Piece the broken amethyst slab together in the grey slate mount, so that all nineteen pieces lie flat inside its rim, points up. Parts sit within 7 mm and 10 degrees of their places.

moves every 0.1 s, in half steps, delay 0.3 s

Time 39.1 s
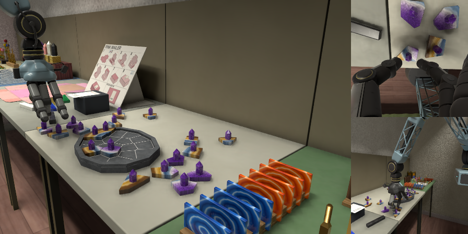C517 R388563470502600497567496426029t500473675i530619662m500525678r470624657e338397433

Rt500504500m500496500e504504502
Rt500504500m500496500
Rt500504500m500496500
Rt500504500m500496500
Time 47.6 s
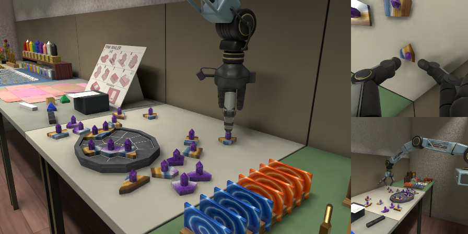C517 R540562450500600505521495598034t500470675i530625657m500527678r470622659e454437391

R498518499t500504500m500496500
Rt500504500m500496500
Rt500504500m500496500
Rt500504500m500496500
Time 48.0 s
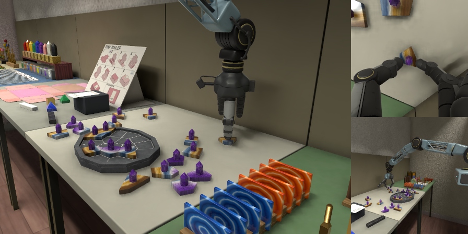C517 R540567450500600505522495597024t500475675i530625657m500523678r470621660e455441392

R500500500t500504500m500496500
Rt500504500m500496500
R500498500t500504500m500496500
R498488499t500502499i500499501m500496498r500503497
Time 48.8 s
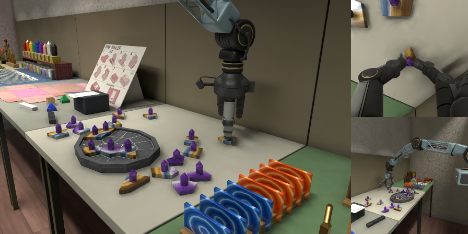C517 R540567450500600505522495597012t500481676i530624657m500517678r470620661e455441392

R414444480500456500500i500493505r500496503
R393466476499444502500i500497502r500496502
R381484474499438502500i500498501r500495503
R374496473499436502500i500497502
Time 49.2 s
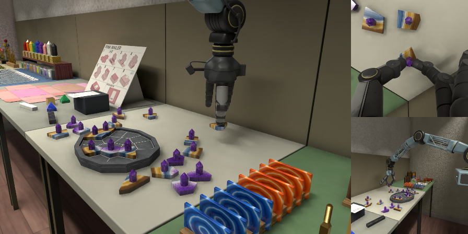C517 R530555448501600505504495600010t500482675i530611668m500515677r470611668e452425389

R373498472499436502500i500496502r500494504
R373498472499434502500e470442475
R374500473499434502500i500497502r500495502e471448478
R374500473499434502500i500495502r500499500e473454479
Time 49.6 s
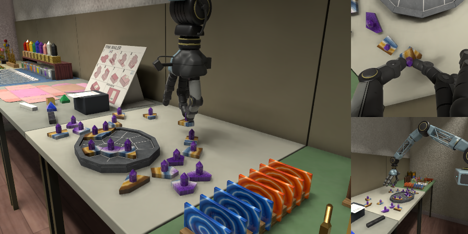C517 R505551442499600505460495591010t500482675i530608670m500515677r470607671e445405381

R375500471499436502500r500499500
R375500471499436502500i500497501r500496502
R376500474499436502500i500495502
R380502476499438502500i500494503
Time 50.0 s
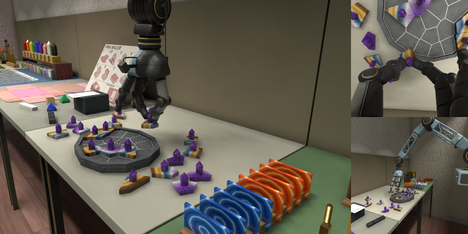C517 R481551437498600504425496566010t500482675i530604672m500515677r470601674e438393376

R387508475498442504500
R407522479499452502500i500497501r500498501
R430536484499462502500
R455534492499476502500
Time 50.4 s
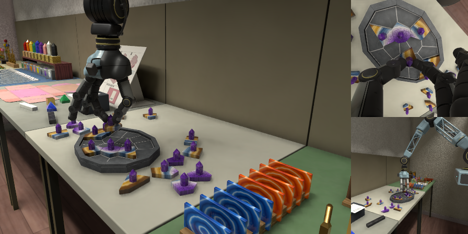C517 R455552431497600502403496525010t500482675i530597675m500515677r470598675e431385374

R478526495499488502500
R490512497
R498504499
hold
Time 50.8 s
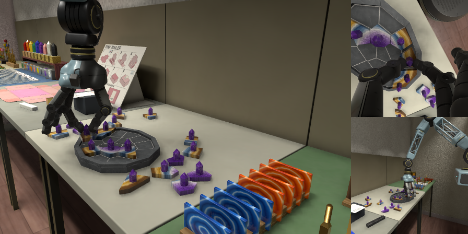C517 R439558427496600500400496496010t500482675i530594676m500515677r470596676e429385378

hold
hold
R501504498
R504508497
R503510499498502499500
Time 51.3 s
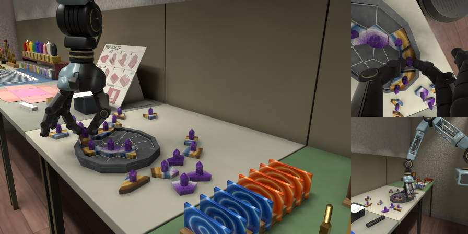C517 R438560427495600500400495494010t500482675i530594676m500515677r470596676e430386379

R502510501
R500510500
R501512498
R499512497
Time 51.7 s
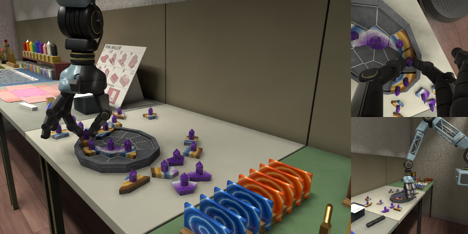C517 R439561427495600500400495495010t500482675i530594676m500515677r470596676e430387380

R498510499
R497506501
hold
R500502500
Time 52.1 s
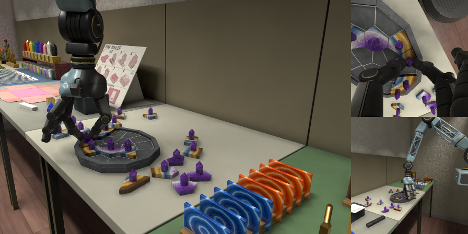C517 R439563427495600499400495495010t500482675i530594676m500515677r470596676e431389382

hold
Rm500481492r500499500
Rt500506498m500491497
R500500500t500499500m500499500r500501500
Rm500501500r500501500
Rt500499500
Rt500499500m500500499
Rt500498500m500501500
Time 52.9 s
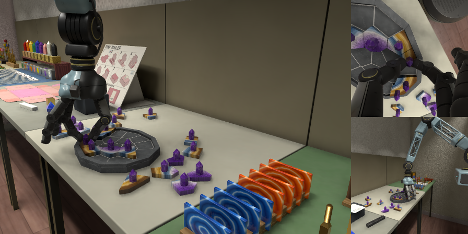C517 R438564427496600499400496495012t500481675i530594676m500516678r470596676e431389382

R500498500t500494500i500504498m500505500r500503498
R500496500t500490500i500515492m500511500r500515491
R499488502i500517491r500521487
R501476507i500521487r500519487
R503466524500502500500i500517488r500514489
R505464547500504500500i500512491m500500501r500509493
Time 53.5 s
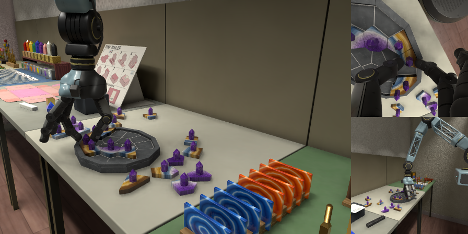C517 R438564427496600499400496495027t500474675i530602672m500524677r470604672e431389382

R508472581500508500500i500507494m500500501r500506495
R509486608500512500500
R510498627500514500500
R512502637500514500500i500501499r500502498
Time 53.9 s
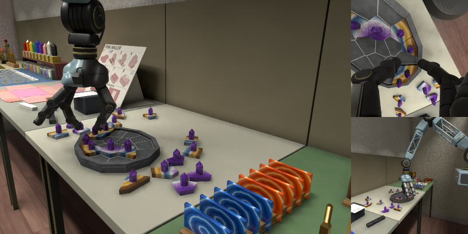C517 R439557434496600500400496497035t500470675i530622659m500528678r470623658e429386380

R513502640501514498500r500503497
R512500637501514498500r500503497
R509506622503512499500
R509514599503510499500r500503497
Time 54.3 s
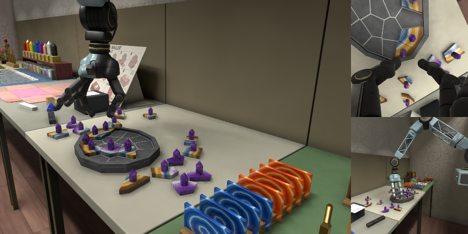C517 R441556461495600500400495508035t500470675i530624657m500528678r470620661e428394392

R507520569503508499500r500503497
R504524540r500506494
R502520517r500507494
R502510505501500498500
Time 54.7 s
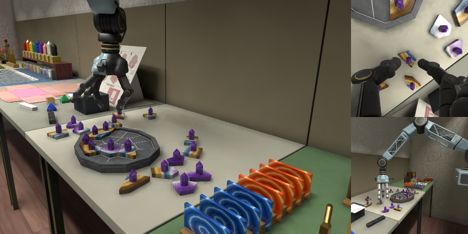C517 R443558485495600500401495516035t500470675i530624657m500528678r470618663e427405405

Rr500504497
Rr500503497
Rm500499500
R501504498t500503501m500496500
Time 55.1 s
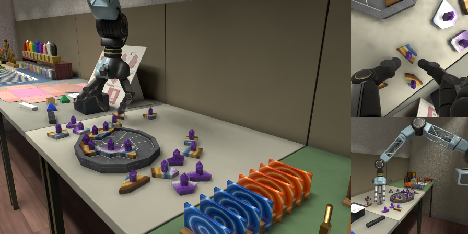C517 R444561489496600500402496517035t500470675i530624657m500528678r470623659e427410410

R499514497t500504501m500495500
R499524497t500504500m500495500
R501530498t500506500m500494500
R501528498t500506500m500495500
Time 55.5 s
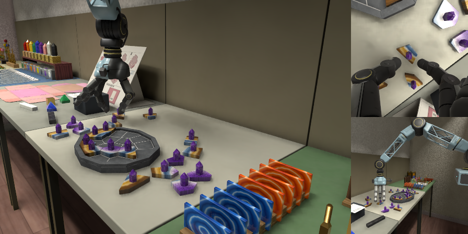C517 R444562489496600501402496517032t500471676i530624657m500526678r470625657e427410410

R501522498m500494500
R500512500t500505500m500494500
Rt500506500m500494500
Rt500506500m500494500
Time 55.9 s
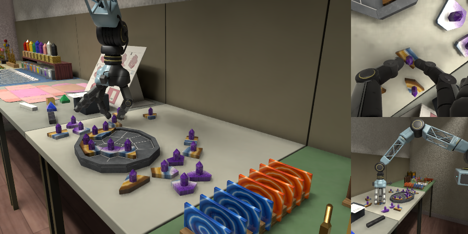C517 R444567489496600501402496517021t500476676i530624657m500521678r470625657e428414411

Rt500503499m500495498r500499501
Rt500507496i500496504m500487494r500494505
Rt500512494i500493506m500479490r500493506
R499492497t500514494i500493506m500478490r500493506
R499480497502502501500t500514494i500492506r500492506
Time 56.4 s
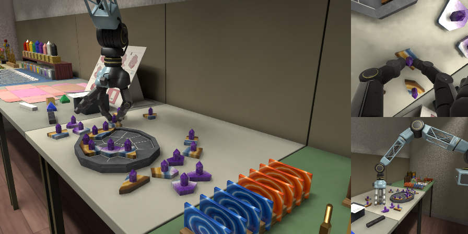C517 R444568489496600501402496517012t500481677i530624657m500516679r470625657e428415412

R503456486502510501500i500492506r500492506
R503434468500520500500i500492506r500492506
R504422441500536500500i500492505r500492505e472418458
R507428413499554502500i500492505m500478490r500492505
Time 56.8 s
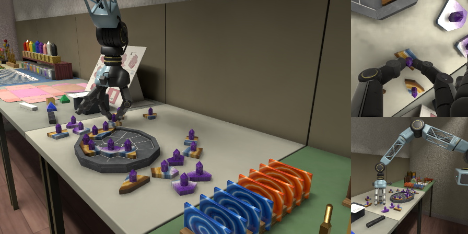C517 R444567489496600501402496518010t500481675i530617663m500514678r470617664e428414411

R513448389499570502500i500492505r500492505
R514470374499580502500i500492505r500492504
R512488369497584501500
R511496366497584501500
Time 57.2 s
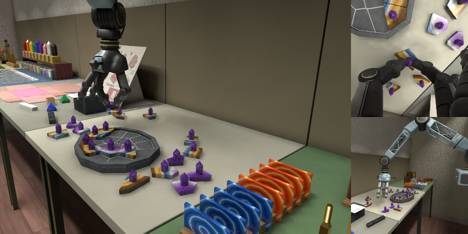C517 R445552477496600503410495543010t500482675i530607670m500514678r470607670e423397402

R512498364499584502500i500498501r500496502
R514498365499584502500
R512500369497584501500
R510500377497584501500
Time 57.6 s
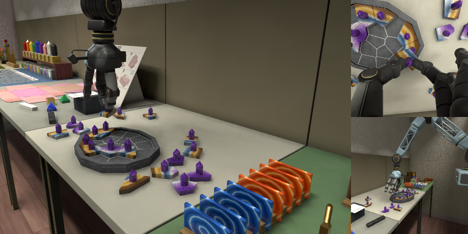C517 R447549450498600505450495587010t500482675i530600675m500514678r470599674e417383391

R510500395498584499500
R509500417498584499500
R504500448497584501500
R502500474497584501500
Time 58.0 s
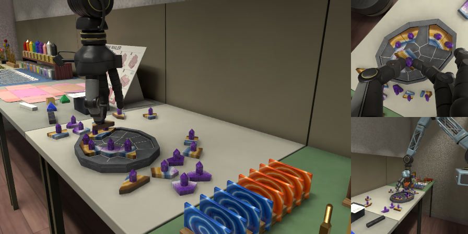C517 R450549422500600505511495599010t500482675i530599675m500514678r470596676e414376382

R502504492498582499500
R501512498498578499500
R500528500500568500500
R499546502500556500500
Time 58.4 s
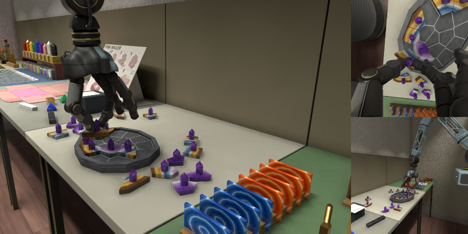C517 R451549410502600504562495578010t500482675i530599675m500514678r470596676e411374383

R500548500500538500500
R497538501498520499500
R500520500
R500506500500502500500
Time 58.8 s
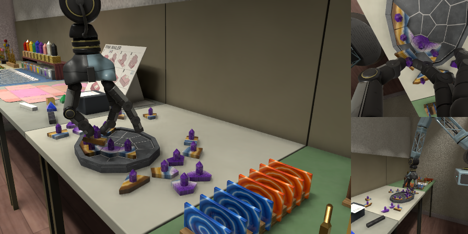C517 R452555409504600502595496530010t500482675i530599675m500514678r470596676e409378392

hold
hold
hold
R500502500501498498500
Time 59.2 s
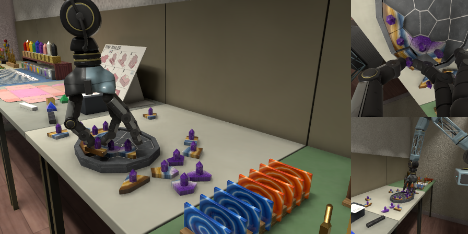C517 R451560409504600501598496520010t500482675i530599675m500514678r470596676e412382396

R501506503
R501510503501498498500
R501512503501500498500
R500512500
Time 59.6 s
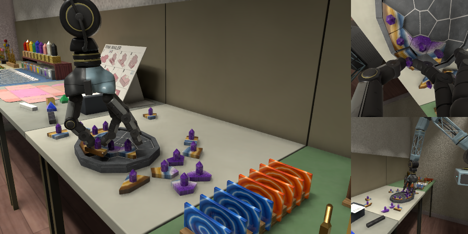C517 R451560409505600501598495521010t500482675i530599675m500514678r470596676e412382395

R500510500
R500510500
R500510500
R498508499
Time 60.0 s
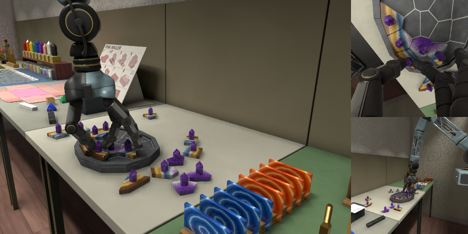C517 R452563410505600502598494521010t500482675i530599675m500514678r470596676e414384396

R498504499
hold
hold
Rt500508497m500486494r500499500
